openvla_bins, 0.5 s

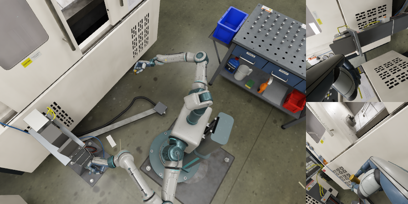R -137 -244 1515, -56 81 -17, -82 -52 22, 0, tips 15 33 121, 16 62 122, 7 33 70, -8 29 64, -17 31 57. L -341 389 1036, -61 79 0, 77 59 -25, 0, tips 21 -45 80, 18 -50 119, 6 -37 89, -9 -31 78, -20 -32 71. Camera 2066, 4 -43 -90

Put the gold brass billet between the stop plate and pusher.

86 188 70 128 127 129 0 129 128 128 128 128 128 128 128 128 128 128 128 128 128 128 127 127 128 127 134 140 0 128 128 128 128 128 128 128 128 128 128 128 128 128 128 128
